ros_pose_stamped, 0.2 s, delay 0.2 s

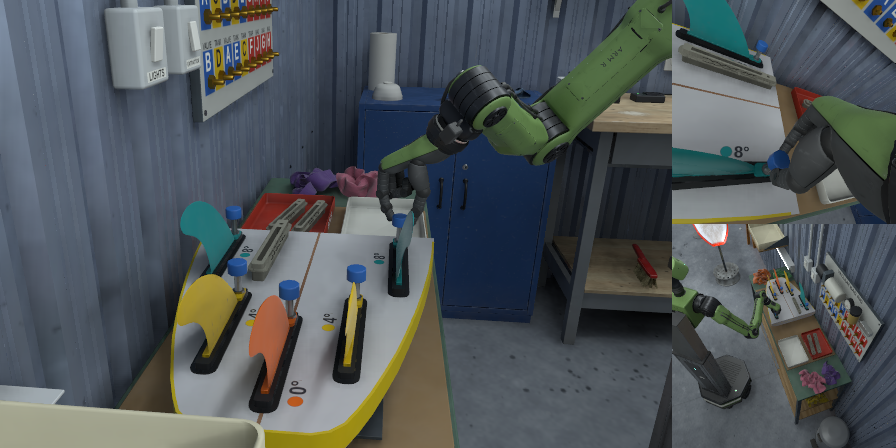R 443 -432 157, 0 0 -100, 20 -98 0, 11, tips 15 28 124, 15 64 125, 7 45 64, -10 43 57. Base. Camera 1127 137 485, -64 -67 -36, -73 69 1
pose: {position: {x: 0.4428, y: -0.4319, z: 0.1568}, orientation: {x: 0.995, y: 0.098, z: 0.001, w: 0.002}}
gripper: {position: 0.0112}
thumb: {thumb_x: 0.0147, thumb_y: 0.0282, thumb_z: 0.1240}
index: {index_x: 0.0152, index_y: 0.0642, index_z: 0.1250}
middle: {middle_x: 0.0066, middle_y: 0.0447, middle_z: 0.0643}
ring: {ring_x: -0.0100, ring_y: 0.0425, ring_z: 0.0571}
base: {forward: 0.0000, left: 0.0000, turn_left: 0.000}

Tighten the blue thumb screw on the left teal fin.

pose: {position: {x: 0.4428, y: -0.4319, z: 0.1571}, orientation: {x: 0.995, y: 0.098, z: 0.001, w: 0.001}}
gripper: {position: 0.0139}
thumb: {thumb_x: 0.0023, thumb_y: 0.0274, thumb_z: 0.1239}
index: {index_x: 0.0275, index_y: 0.0652, index_z: 0.1250}
middle: {middle_x: 0.0066, middle_y: 0.0446, middle_z: 0.0685}
ring: {ring_x: -0.0100, ring_y: 0.0415, ring_z: 0.0601}
